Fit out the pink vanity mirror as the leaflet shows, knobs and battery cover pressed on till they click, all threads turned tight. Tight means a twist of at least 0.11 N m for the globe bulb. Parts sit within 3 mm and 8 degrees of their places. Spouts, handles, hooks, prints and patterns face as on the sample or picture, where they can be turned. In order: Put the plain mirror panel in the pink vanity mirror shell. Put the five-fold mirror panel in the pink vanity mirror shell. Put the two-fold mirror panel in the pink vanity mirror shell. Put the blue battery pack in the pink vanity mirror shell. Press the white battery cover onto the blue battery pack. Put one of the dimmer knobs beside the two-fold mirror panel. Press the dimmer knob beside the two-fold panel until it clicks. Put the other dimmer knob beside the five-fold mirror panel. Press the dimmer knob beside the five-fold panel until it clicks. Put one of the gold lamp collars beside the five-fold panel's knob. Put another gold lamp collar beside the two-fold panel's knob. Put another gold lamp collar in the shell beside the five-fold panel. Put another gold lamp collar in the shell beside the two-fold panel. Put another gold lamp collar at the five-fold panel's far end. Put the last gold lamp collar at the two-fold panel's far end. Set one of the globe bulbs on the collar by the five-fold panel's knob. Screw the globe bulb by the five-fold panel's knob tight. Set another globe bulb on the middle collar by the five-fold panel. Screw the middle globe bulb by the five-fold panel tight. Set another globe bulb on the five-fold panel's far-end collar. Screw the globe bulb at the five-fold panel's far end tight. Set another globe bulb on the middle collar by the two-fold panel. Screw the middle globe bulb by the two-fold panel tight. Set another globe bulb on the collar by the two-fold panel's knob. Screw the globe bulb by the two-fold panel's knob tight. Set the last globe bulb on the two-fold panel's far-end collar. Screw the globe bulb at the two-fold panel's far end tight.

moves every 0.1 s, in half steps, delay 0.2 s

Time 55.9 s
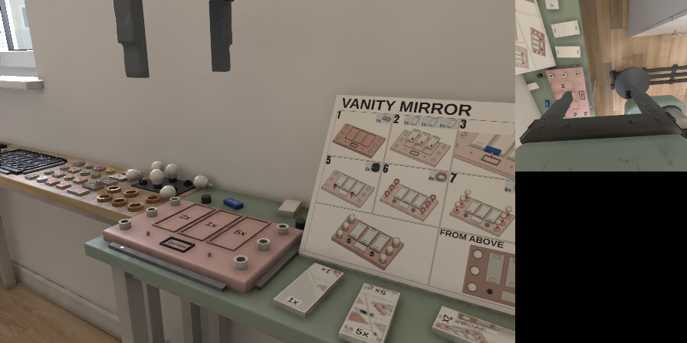C518 R480508350500600500447500415110e394435326

hold
B500500503
B500501512
B500502525
B500503537
B500504548
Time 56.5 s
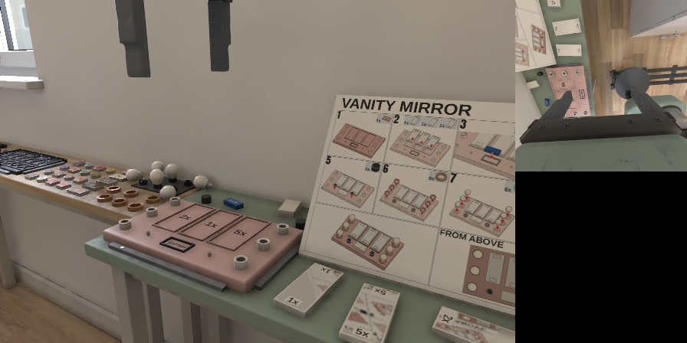C518 R479508355500600500450500413110e394435328

B500505557
B501506564
B501506570
B501506574
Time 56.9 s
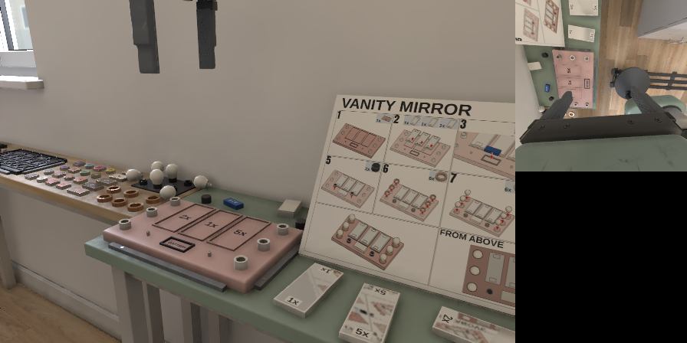C518 R473508377500600500466500406110e394435335

B502506575
B502506574
B502506573
B502505569
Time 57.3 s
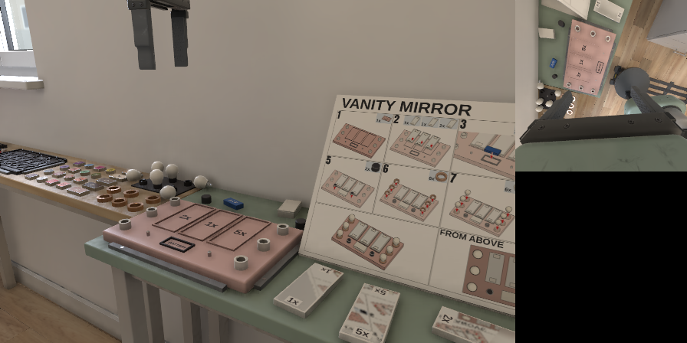C518 R460508403500600500488500401110e392435345

B503505561
B503504553
B502503544
B501502533
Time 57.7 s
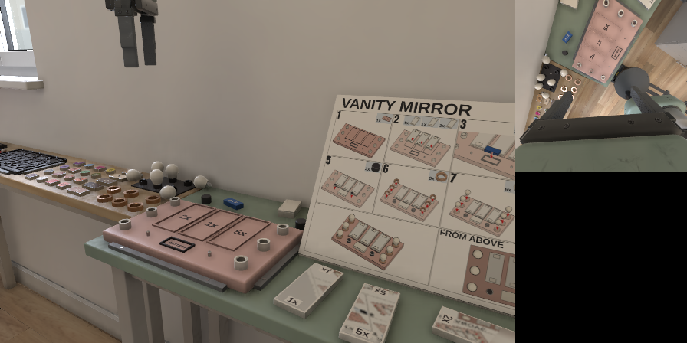C518 R445508423500600500507500400110e390435353

B501501521
hold
hold
hold
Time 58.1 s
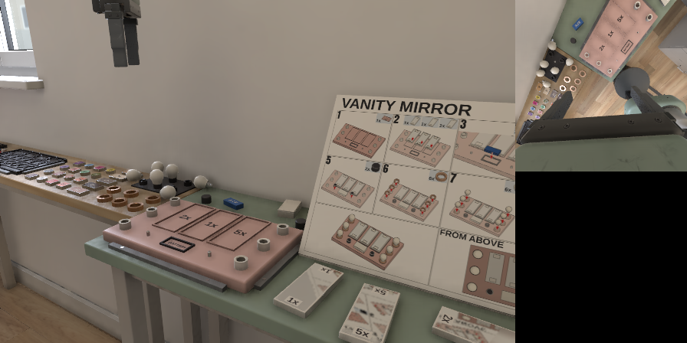C518 R439508429500600500514500401110e389435355

hold
hold
R518514488500494500460
R538530475500490500460
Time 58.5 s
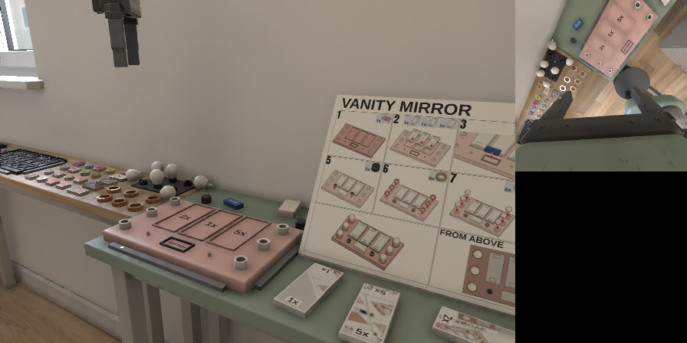C518 R439508428500600500514500401110e389435355

R558546458500484500460
R572558448500478500487
R583566441500476500500
R585566441500476500500
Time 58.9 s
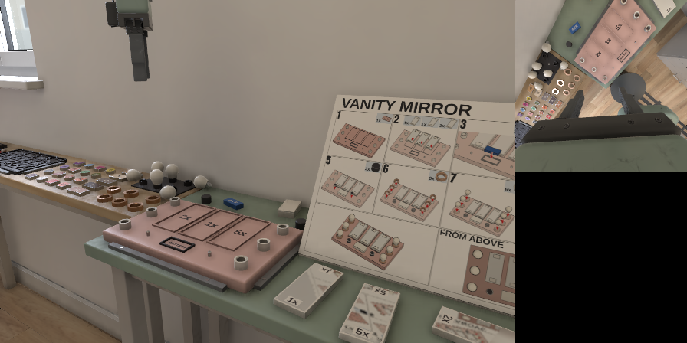C518 R453520418500600500528500404061e392435355

R585566441500476500500
R585566441500476500500
R585568441500474498500
R585566441500474498500
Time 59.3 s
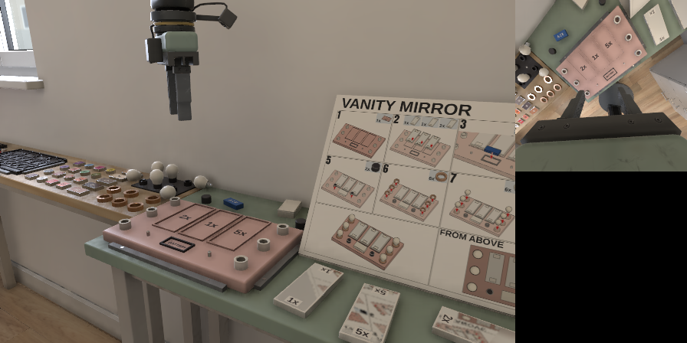C518 R470533407499600500544500410061e403439357

R585566441500476500500
R585566441500476500500
R585566441500474498500
R585566443500474498500
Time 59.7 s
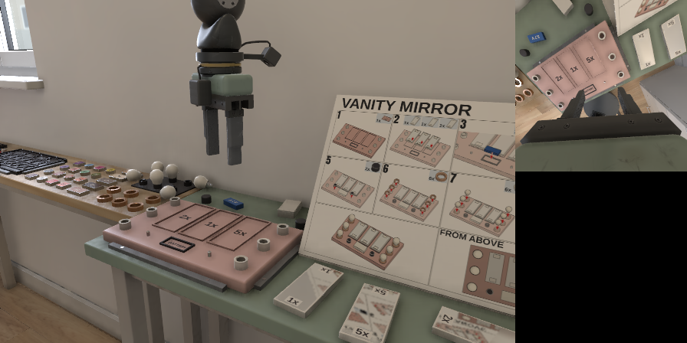C518 R488547394499600500560501420061e417445359

R583568441500476498500
R583566443500476500500
R576560446500478500500
R567556453500480498500
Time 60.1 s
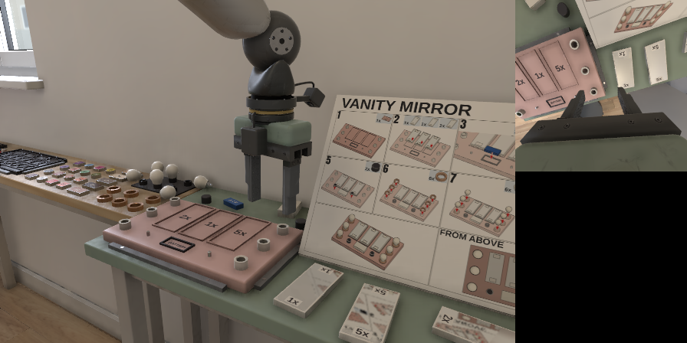C518 R507562381499600500574501433061e434456356

R545550470500488498500
R522542485500494498500
R507526495
R500514498
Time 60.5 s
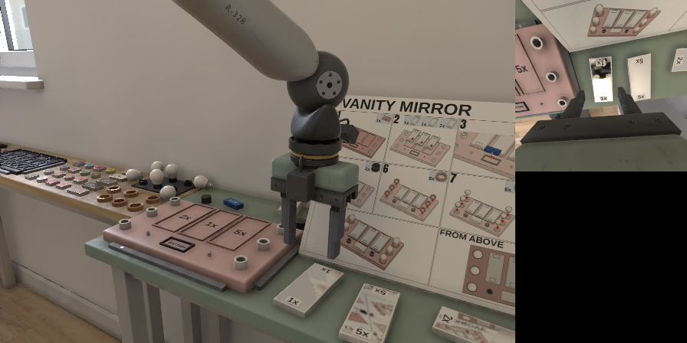C518 R517573374500600500581500441061e444465354

R500506502
hold
R500500500
hold
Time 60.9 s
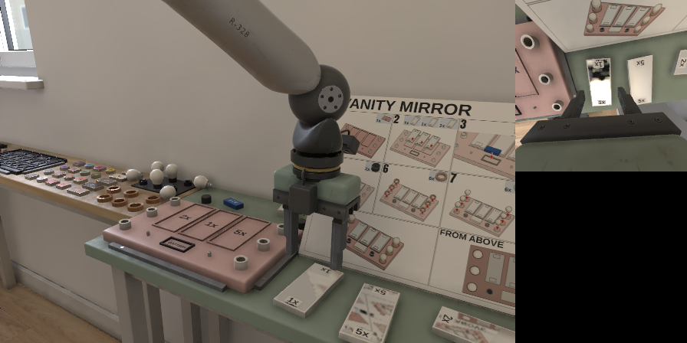C518 R517575374500600500581500441061e445466354

hold
R498518500
R498538500
R498548502498502502500
R498546502
R500534500
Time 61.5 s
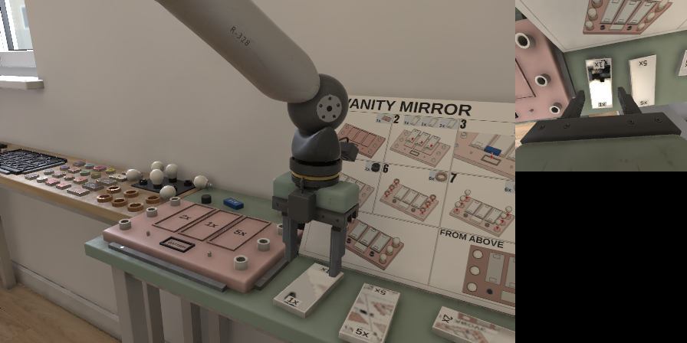C518 R517581373500600500581500441061e447469355

R500522498
R500510500
hold
hold
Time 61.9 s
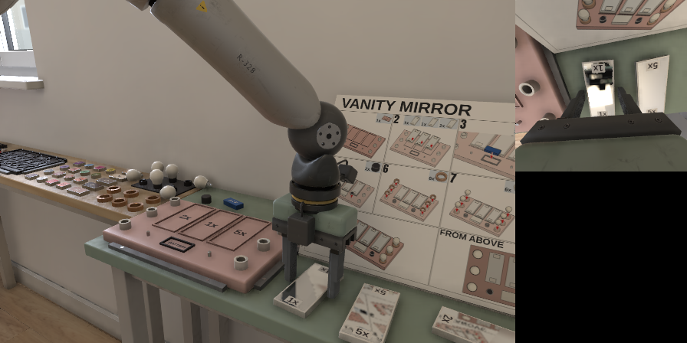C518 R517587374499600499580500441061e449472356

R500500500500500500460
R500500500500500500460
R500500500500500500460
R500500500500500500490
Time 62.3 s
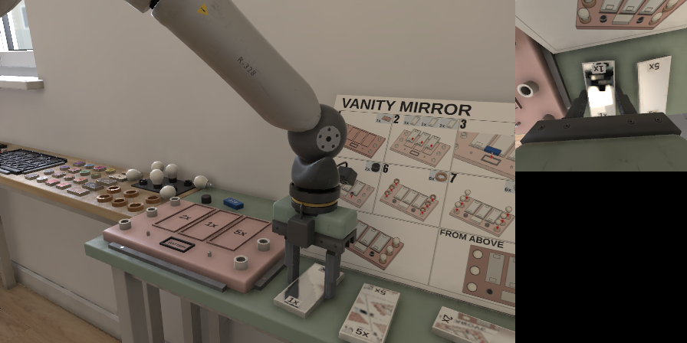C518 R517587374500600499580500441051e449472356

R500500500500500500490
R500500500500500500490
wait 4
R498476502
R493450507
R476434527
R457438548500498500500
R436460570500496500500
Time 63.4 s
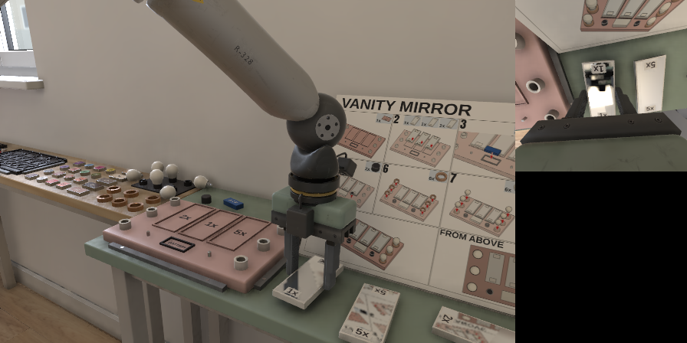C518 R516580375500600499580500440051e445466356

R422484582500494500500
R417498589500494500500
R416500591500496500500e455482546
R416500591500496502500e455484546
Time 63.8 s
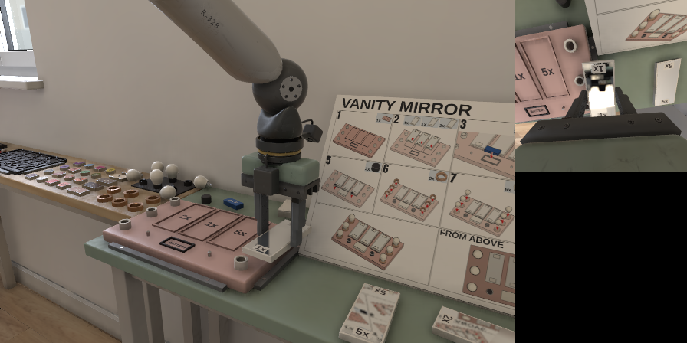C518 R499573393500600500583499444051e434459363

R417500589500494502500e458488541
R424502580502494500500
R433506571
R455518548500498500500
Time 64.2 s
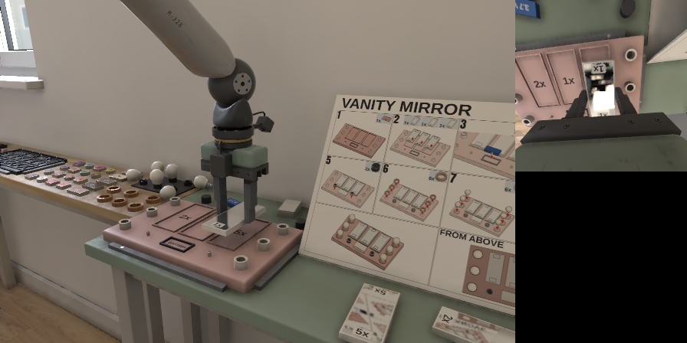C518 R483573411500600500584500446051e425456372

R476530525
R493526507
R500514502
R500506500
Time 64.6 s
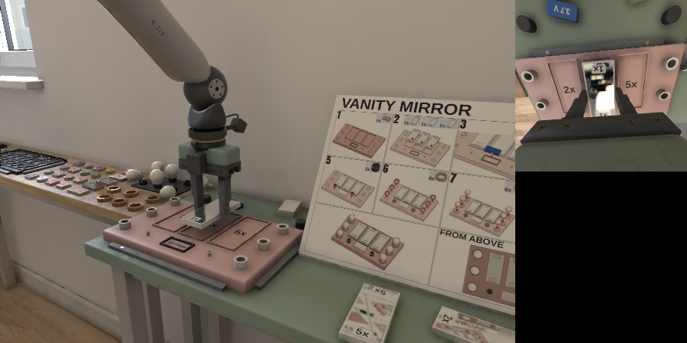C518 R474578420500600500585500447051e424458377

hold
R500500500
hold
hold
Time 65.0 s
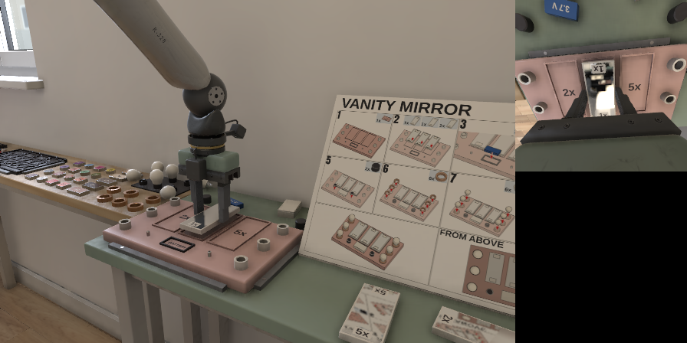C518 R474579420500600500585500448051e424458377

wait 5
R500506500
R500512500500498500500
R500512500
R500510500
hold
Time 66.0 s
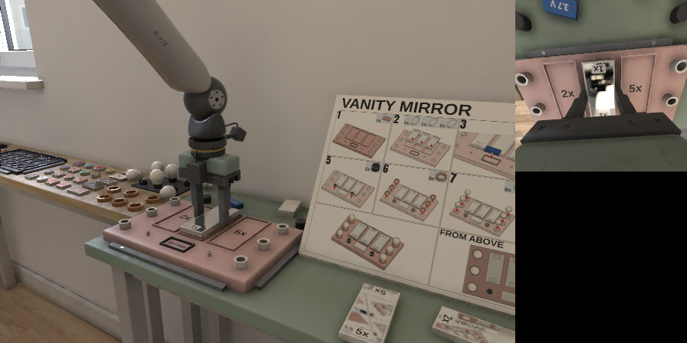C518 R474581420500600500586500448051e425459378

R500502500
hold
hold
R500502500500500500510
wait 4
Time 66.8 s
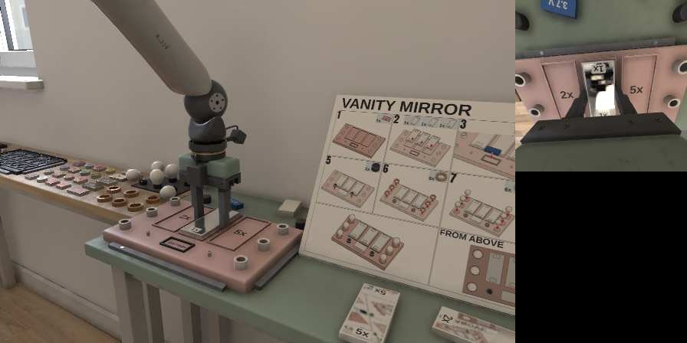C518 R474582420500600500586500448051e425460378

hold
hold
hold
R500478498
R497456490
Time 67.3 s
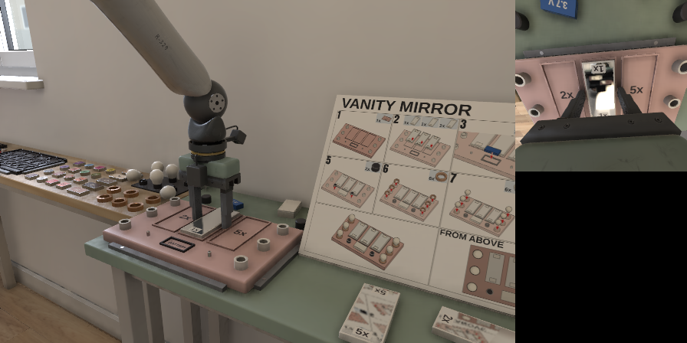C518 R474582420500600500586500448061e425460378

R492454456
R483468421
R478484398
R477498390500498500500
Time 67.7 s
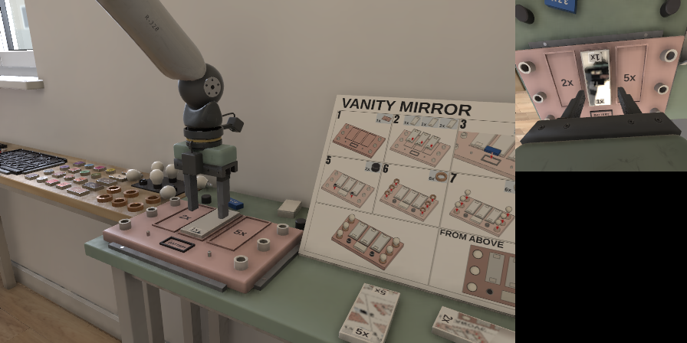C518 R472574410500600500586500448061e421452370

R482504386
R490504385
R515504391500498500500
R544504401
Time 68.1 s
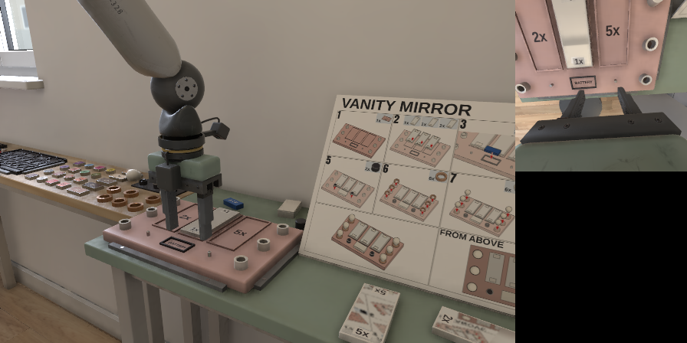C518 R468574386500600500586500449061e418445357

R575504424
R598502447
R610502465
R613502475500498500500e561546500
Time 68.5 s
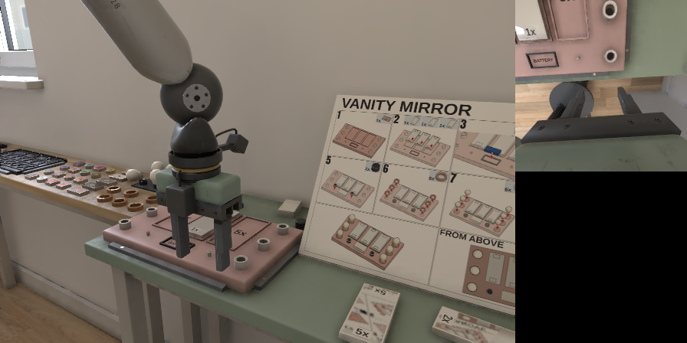C518 R484574368500600500587500450061e426448350

R614504480e562550503
R616504482e563556497
R616502480e564562493
R612502481e562566491
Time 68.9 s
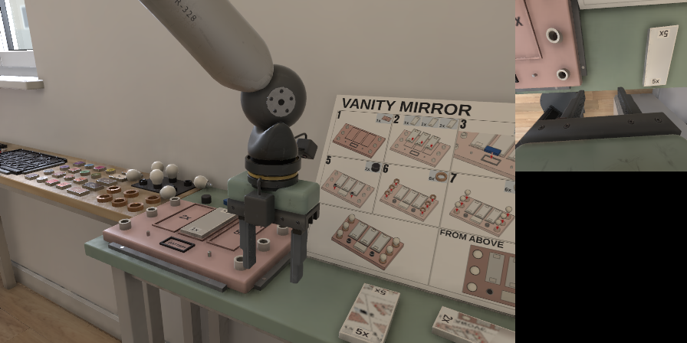C518 R512575363499600501587501451061e440459349

R603502482498498498500
R589506486
R560516492
R533526495
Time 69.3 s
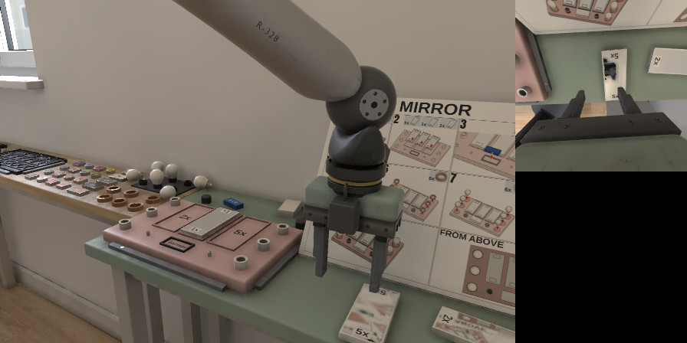C518 R531576359500600500587500452061e453474347

R512522498
R504514501
hold
R500504500
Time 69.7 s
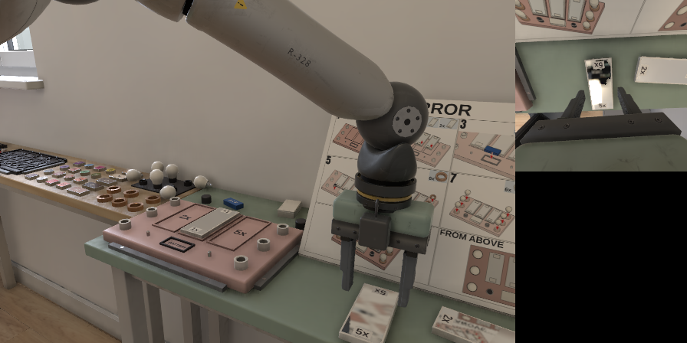C518 R536580359500600500587500452061e456480347

hold
hold
hold
R500516500
R500534502
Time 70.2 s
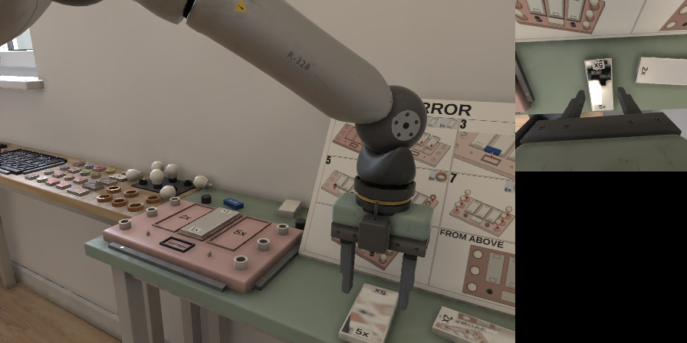C518 R536581359500600500587500452061e456480347

R500534502
R500522500
R500512500
hold
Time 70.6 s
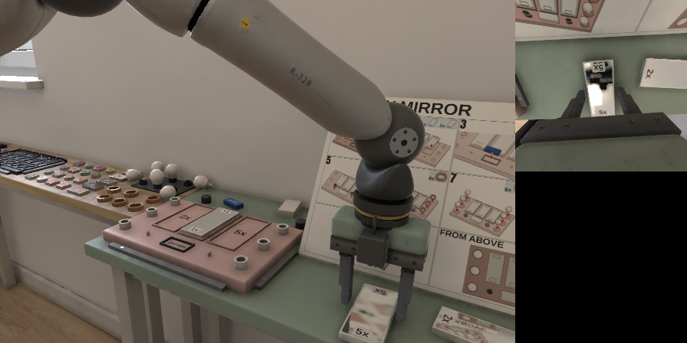C518 R536586359500600500587500451061e458483347

R498500500
hold
R500500500500500500460
R500500500500500500460
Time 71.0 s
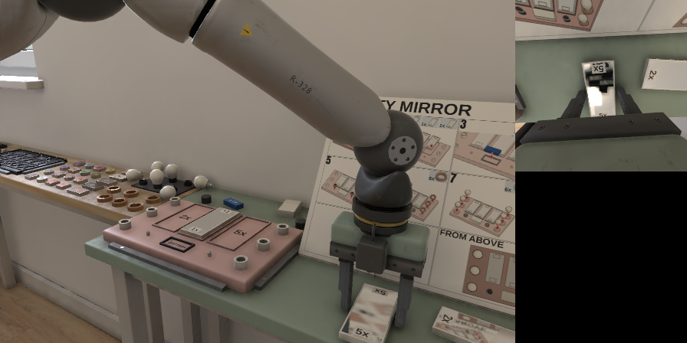C518 R535588359500600500587500452061e458483347

R500500500500500500460
R500500500500500500490
R500496500500500500490
R498478502500500500490
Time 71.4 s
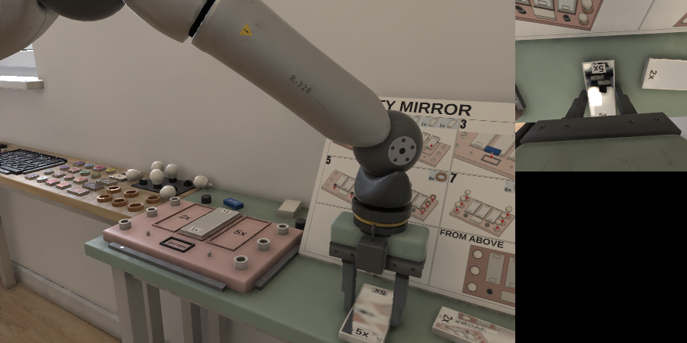C518 R535587359500600500587500452051e458483347

R493458505
R469448520
R442450536
R420468549500502500500
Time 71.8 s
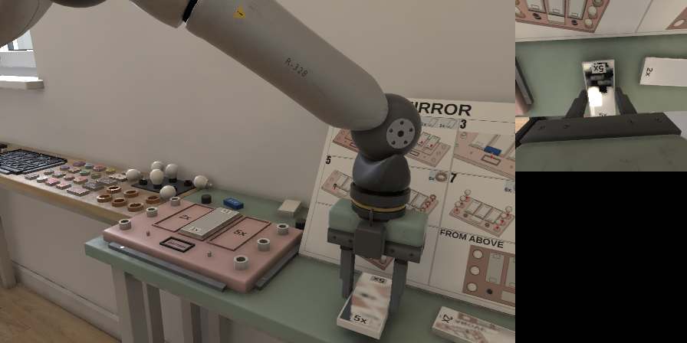C518 R532580361500600500587500451051e454477348

R407490556
R404498563500502502500
R408498568
R416498577500502502500
